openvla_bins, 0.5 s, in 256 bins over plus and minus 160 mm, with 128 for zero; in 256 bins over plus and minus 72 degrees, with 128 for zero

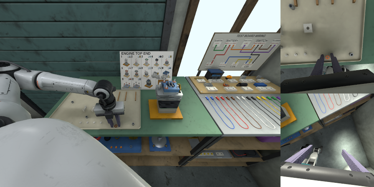R 438 138 157, 0 74 67, 83 38 -42, 128. L -141 177 537, 0 74 67, 100 -6 6, 28. Base. Head 34 42. Camera 506, 0 -74 -67

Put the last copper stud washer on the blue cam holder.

128 128 128 128 128 128 255 128 128 128 128 128 128 0 128 128 128 128 128
